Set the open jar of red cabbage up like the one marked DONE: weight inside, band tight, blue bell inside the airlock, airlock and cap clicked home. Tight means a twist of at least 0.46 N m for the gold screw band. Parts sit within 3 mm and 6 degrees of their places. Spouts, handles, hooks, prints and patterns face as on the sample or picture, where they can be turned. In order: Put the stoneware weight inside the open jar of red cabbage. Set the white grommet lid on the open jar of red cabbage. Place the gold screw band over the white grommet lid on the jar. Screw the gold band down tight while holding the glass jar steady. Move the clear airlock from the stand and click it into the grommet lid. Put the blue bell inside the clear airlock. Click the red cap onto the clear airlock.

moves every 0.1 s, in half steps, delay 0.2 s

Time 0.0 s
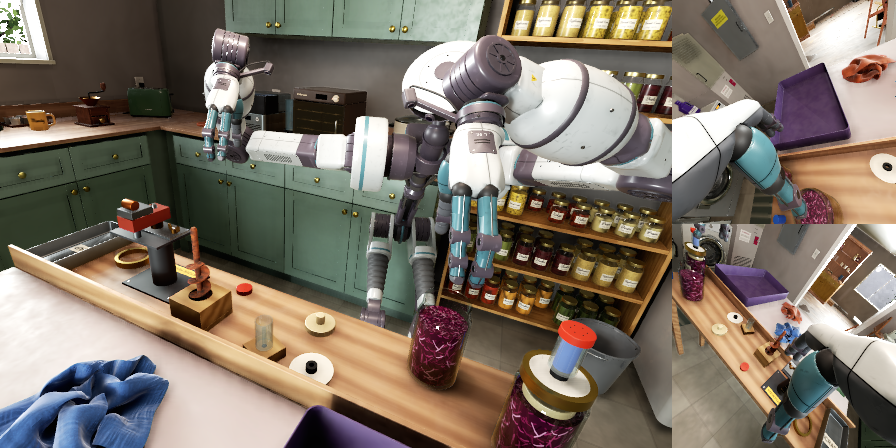C525 R436554469500600500493500400119t521486652i530630654m506630655e414575576 L546557359500600500506500600119t522514652i530370654m506370654e656536411

hold
Li499500500m500502500
Li497500500m500524498
Li494500500m500553482
Li493500499m502567454
Lm503549448
Lm502522463
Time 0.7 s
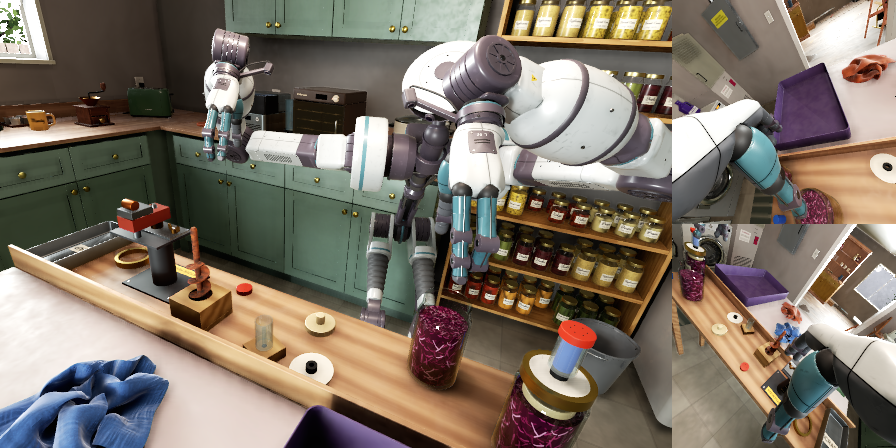C525 R436554469500600500493500400119t521486652i530630654m506630655e414575576 L546557359500600500506500600103t521514652i525371653m506410645e656536411

hold
Lm500502492
Li499501500m500500494
L493510507t500497501i500504501
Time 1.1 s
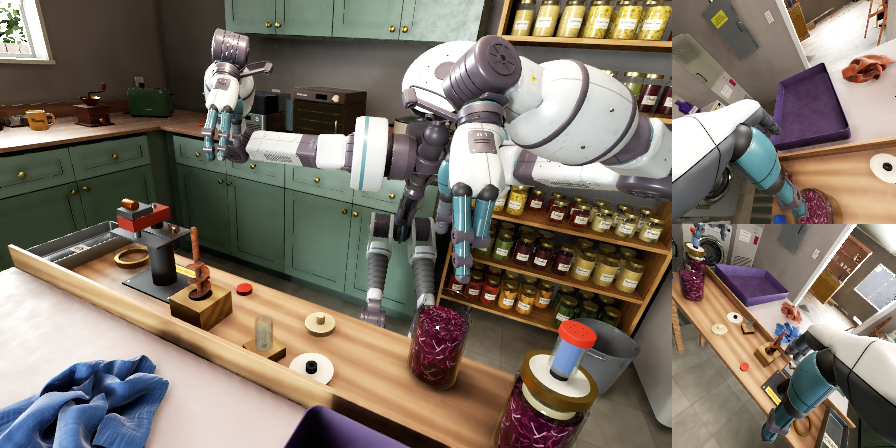C525 R436554469500600500493500400119t521486652i530630654m506630655e414575576 L546557359500600500506500600084t522514652i522374654m508445599e656536411

L480528520t500493501i500507500m500500498
L464548536500502500500t500490501i500507499
L449562548500504500500t500489501i500507499
L441572555500504500500t500490500i500507499e466526487
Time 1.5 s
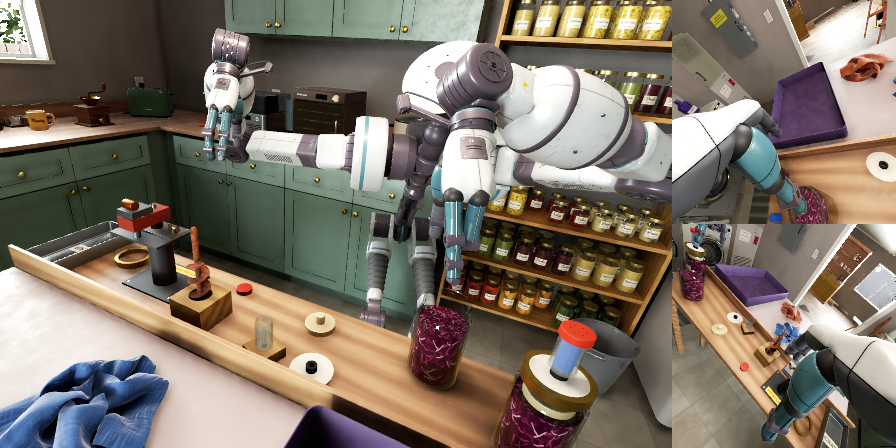C525 R436554469500600500493500400119t521486652i530630654m506630655e414575576 L544561362500600500506500600075t522509653i522382656m508445593e655537410

L441576555500504500500t500490500i500509500e466526487
L442574557500504500500t500489500i500511500e461528488
L442574557500504500500t500489500i500511500e457528489
L442576557500504500500t500489500i500511500
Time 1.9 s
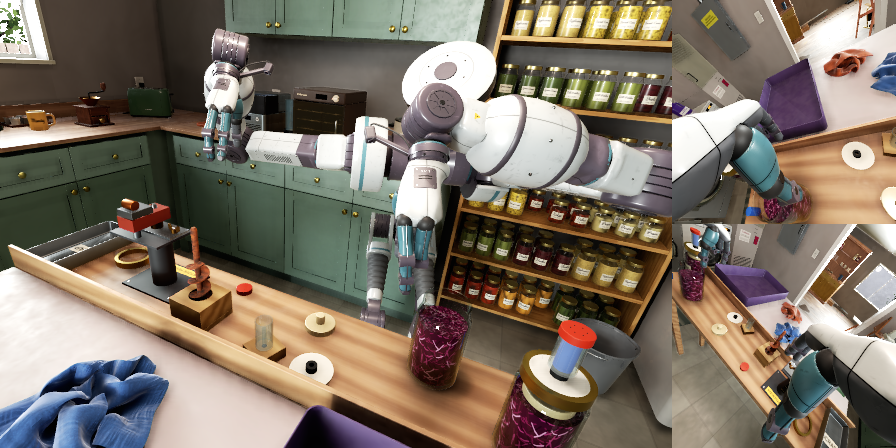C525 R436554469500600500493500400119t521486652i530630654m506630655e414575576 L532576373500600499509501600056t522496653i522393655m508446593e649543408

L441576555500504500500t500490500i500511500
L442578557500504500500t499490500i500511500
L443576554500504500500t500491500i501511500e449532493
L443576554500504500500t500490500i500505500e447530496
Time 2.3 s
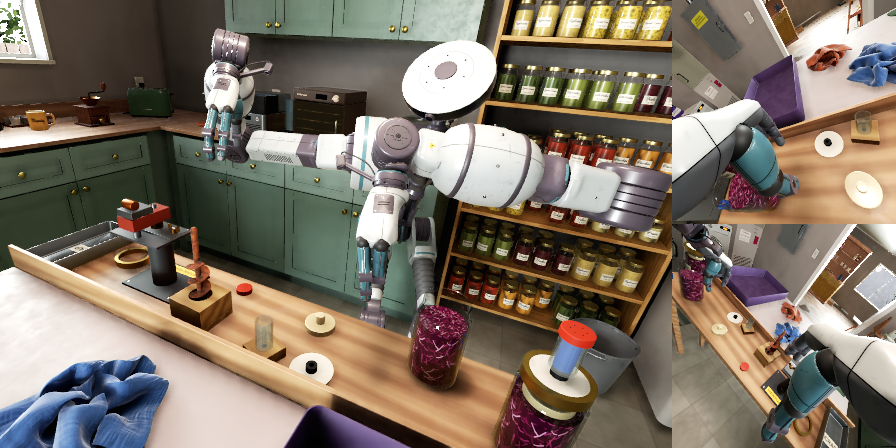C525 R436554469500600500493500400119t521486652i530630654m506630655e414575576 L519592385500600499512501599036t522483653i522406655m508446593e639549405

L445572554500504502500t500490500i500504500e447536496
L449568550t500497499i500505499e447538498
L456560541500502500500t501486497i503519496m500500497e456534499
L467546530t500499500i500501500m501500500e464522502
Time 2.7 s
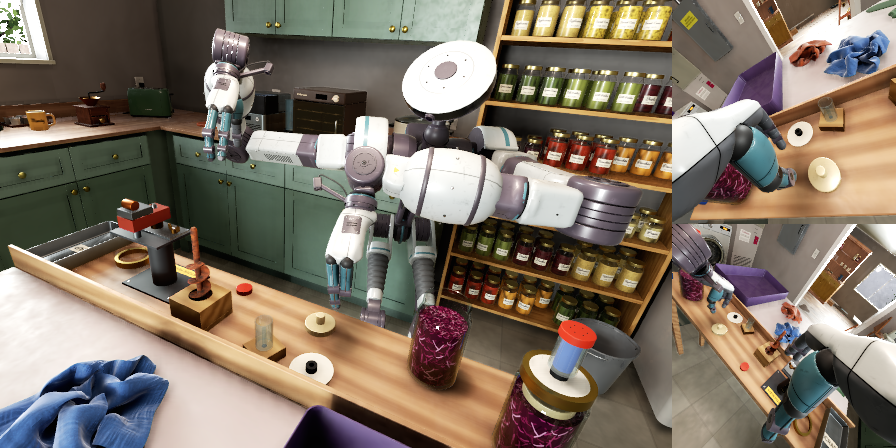C525 R436554469500600500493500400119t521486652i530630654m506630655e414575576 L508608396500600499515501599021t521471654i522414655m508446593e627556404

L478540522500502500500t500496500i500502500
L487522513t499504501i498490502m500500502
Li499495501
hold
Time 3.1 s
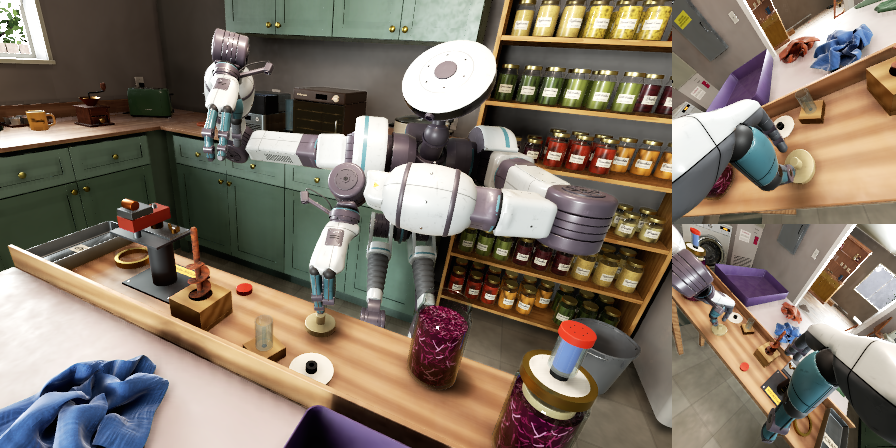C525 R436554469500600500493500400119t521486652i530630654m506630655e414575576 L501617402500600498516502599013t522467653i523421654m509446592e619562404

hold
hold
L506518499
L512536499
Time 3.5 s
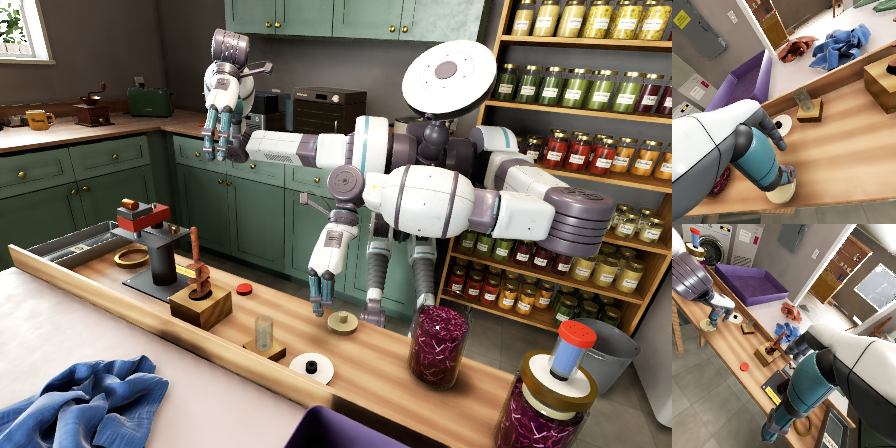C525 R436554469500600500493500400119t521486652i530630654m506630655e414575576 L501618402500600498516502599017t521468653i523416655m509446593e619563405

L512542499
L506530499
L500516502
hold
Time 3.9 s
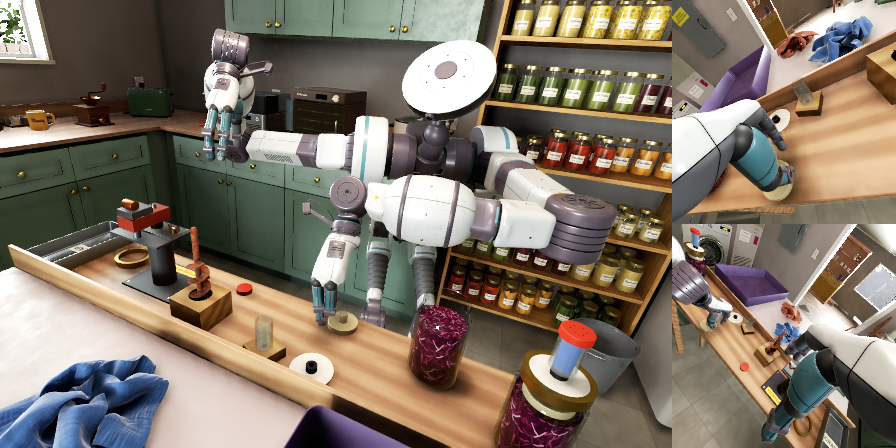C525 R436554469500600500493500400119t521486652i530630654m506630655e414575576 L503624402500600499516501599017t521468653i523416655m509446593e620567404

hold
L500500500
L502498500
L504482500e504482500
L508466501500502500500
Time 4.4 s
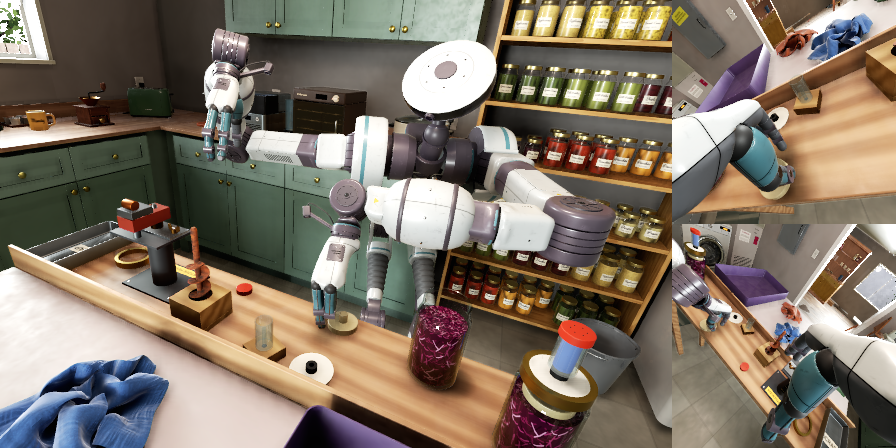C525 R436554469500600500493500400119t521486652i530630654m506630655e414575576 L503625402500600498516502599017t521468653i523416655m509446593e620568404

L517462504500512500500
L527472505500524500500
L534482502500530500500
L537490504500530500500e568496499
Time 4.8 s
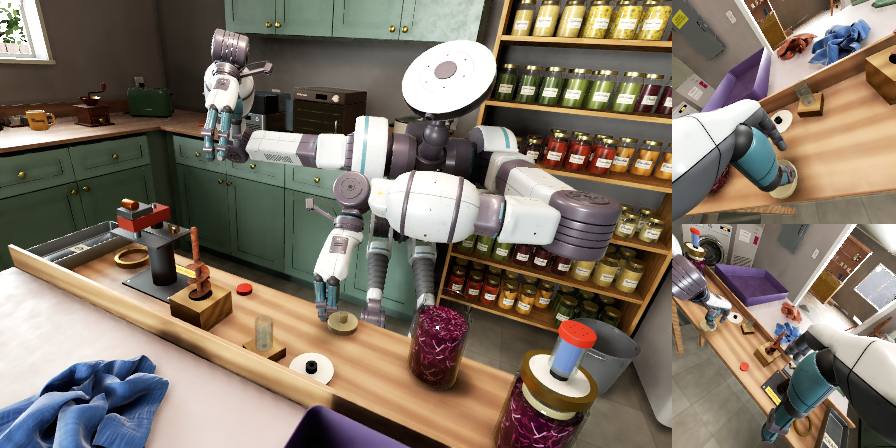C525 R436554469500600500493500400119t521486652i530630654m506630655e414575576 L505620403500600498520502598017t521469653i523416655m509446593e623564404

L533496505500522502500e555496502
L527498505500514502500
L517500504502506500500
L506502501
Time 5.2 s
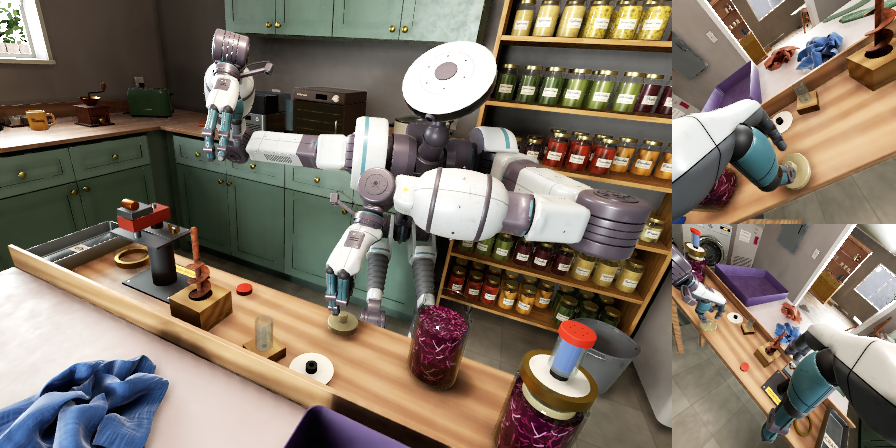C525 R436554469500600500493500400119t521486652i530630654m506630655e414575576 L512617403499600498538502592017t521469653i523416655m509446593e636563404

hold
L498500500500500500500
hold
hold
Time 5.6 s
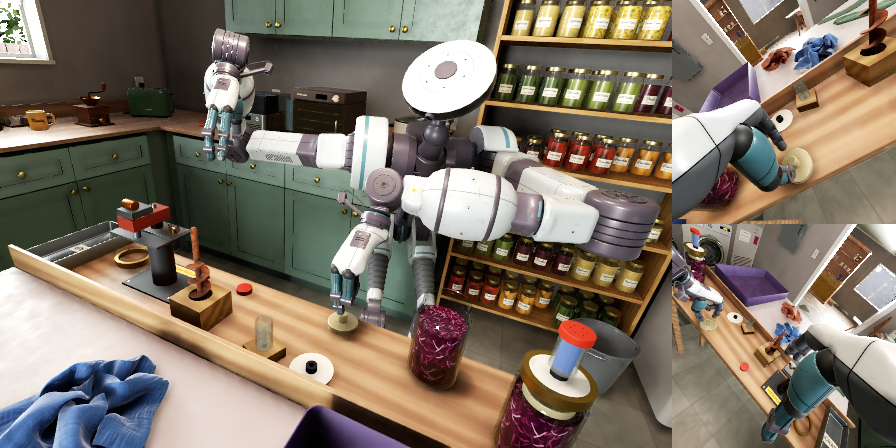C525 R436554469500600500493500400119t521486652i530630654m506630655e414575576 L514617404499600499541502591017t521469653i523416655m509446593e639563404

hold
hold
L502520498
L502538498
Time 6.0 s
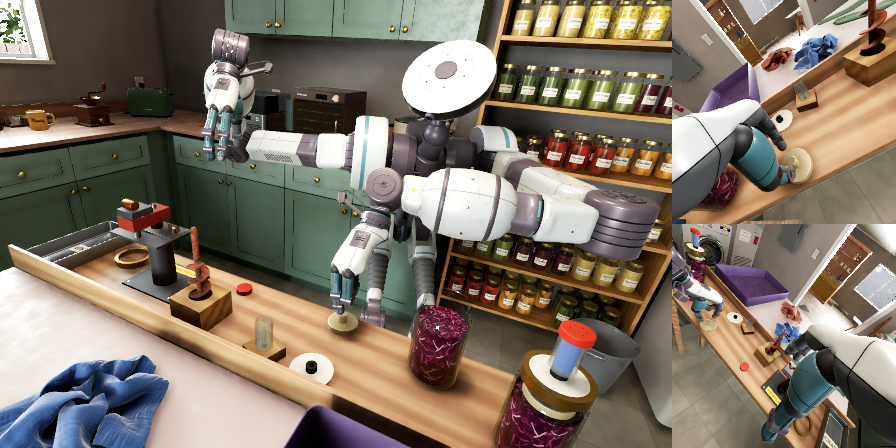C525 R436554469500600500493500400119t521486652i530630654m506630655e414575576 L514617404499600498541502591017t521469653i523416655m509446593e639563404

L502542498
L500532500e498514500
L500518500
hold
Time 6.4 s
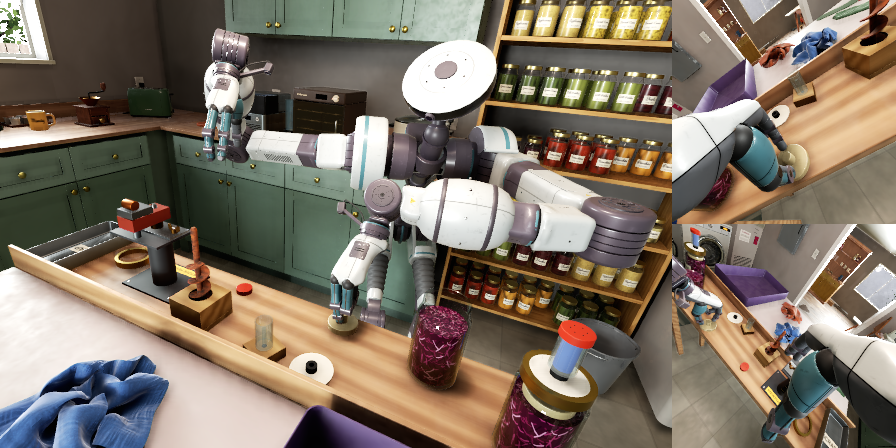C525 R436554469500600500493500400119t521486652i530630654m506630655e414575576 L514624404499600499541501591017t521469653i523416655m509446593e639567404

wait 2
Lt500498500i500502500
Lt500495500i500505500
Li501505500
Lt500496500i501505500
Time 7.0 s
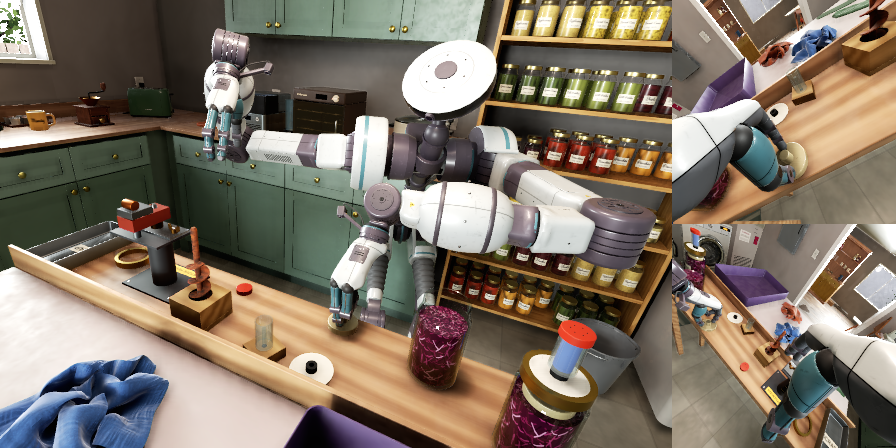C525 R436554469500600500493500400119t521486652i530630654m506630655e414575576 L514625404499600498541502591016t521468653i523417655m509446593e639568404

Lt500497500i501505500
Lt500497500i500505500
Lt500497500i500505500
Lt500496500i500501500
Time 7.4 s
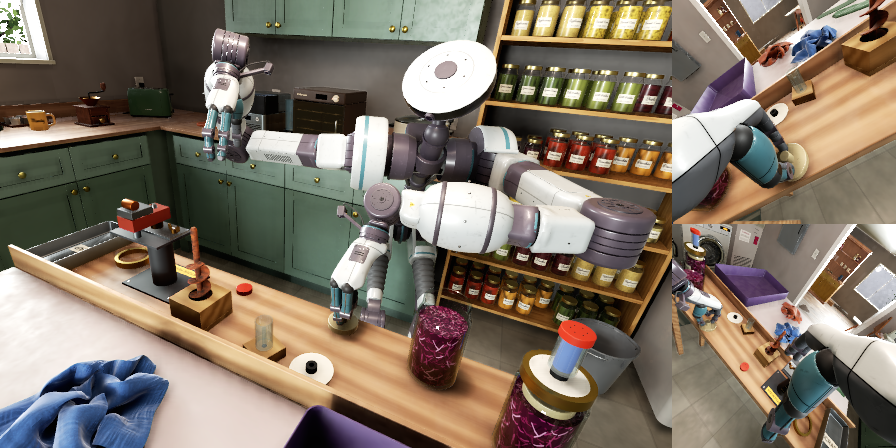C525 R436554469500600500493500400119t521486652i530630654m506630655e414575576 L514625404499600498541502591008t521463653i524423655m508446593e639568404

Lt500496499i501505498m500500499
Lt501487496i502515495m500500496
Lt502478492i504524491
Lt503476492i505524491m500500496
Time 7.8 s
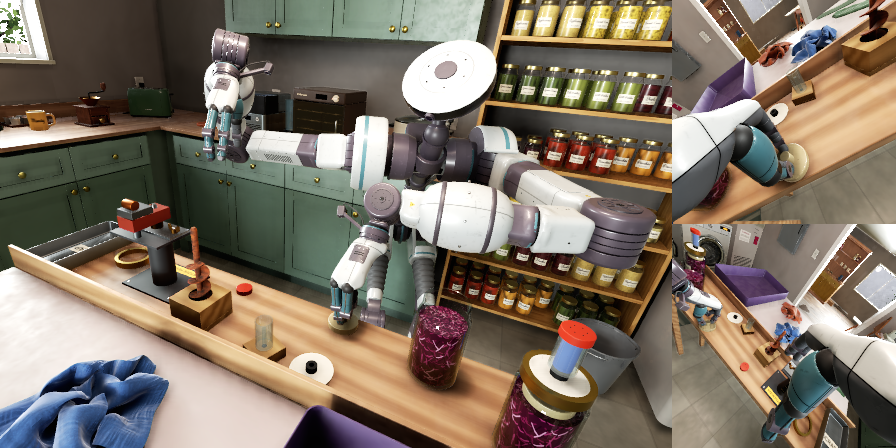C525 R436554469500600500493500400119t521486652i530630654m506630655e414575576 L514625404499600498541502591005t521461653i524425655m509446593e639568404

Lt503476492i504524491m500500496
Lm500500496
Lm500500496
Lm500500496
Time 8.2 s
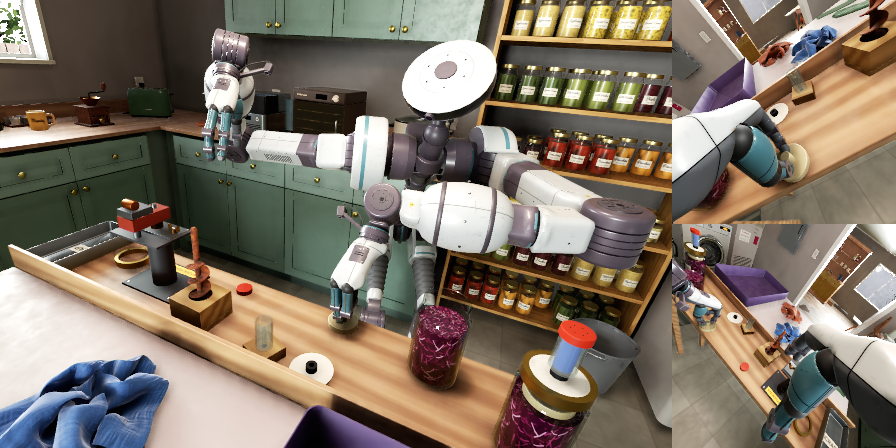C525 R436554469500600500493500400119t521486652i530630654m506630655e414575576 L514625404499600498541502591003t520460653i525427655m509446587e639568404

Lt504482494i503517493m500500496
L500494500t504489497i502510497m500500496
L500472500m500500496
L500446500500502500500t503489497m500499497
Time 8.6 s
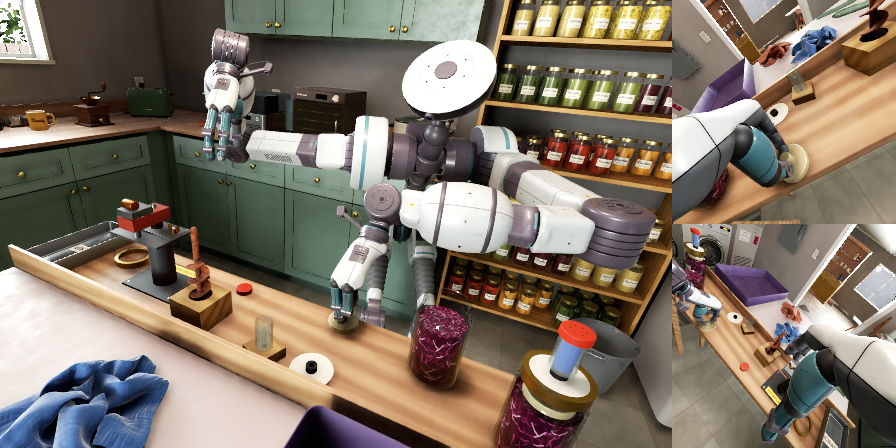C525 R436554469500600500493500400119t521486652i530630654m506630655e414575576 L514625404499600498541502591004t520460653i524427655m509445582e639568404

L504416498500504500500t502488497i501512496e510452501
L509398493500504500500t502487496i502513495e515436504
L519386486500506500500t502484495i502516494e525434507
L528388479500506500500t502481494i503518493e535440510
